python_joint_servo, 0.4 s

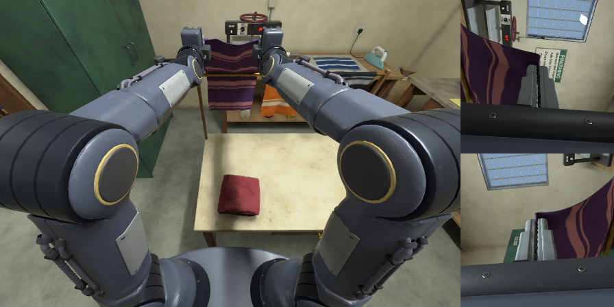R joints -58 29 -51 85 29 -12 -116, 674 -102 1411, 100 8 1, 1 0 -100, 2. L joints -61 32 -56 84 26 -11 -110, 675 94 1410, 100 -7 1, -1 -1 100, 2. Torso joints 589. Base. Head 0 50. Camera 49 0 1599, 64 0 -77, 0 -100 0
right.servo_j([-1.017, 0.512, -0.893, 1.477, 0.512, -0.211, -2.025])
right.gripper.move(0.002)
left.servo_j([-1.070, 0.559, -0.976, 1.470, 0.450, -0.196, -1.911])
left.gripper.move(0.002)
torso.move(0.589)
base.move(0.000, 0.000, 0.000)
head.move(0.000, 0.872)

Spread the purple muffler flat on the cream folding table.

right.servo_j([-1.059, 0.522, -0.952, 1.453, 0.547, -0.169, -2.038])
right.gripper.move(0.000)
left.servo_j([-1.101, 0.564, -1.022, 1.448, 0.477, -0.154, -1.914])
left.gripper.move(0.000)
head.move(0.002, 0.871)
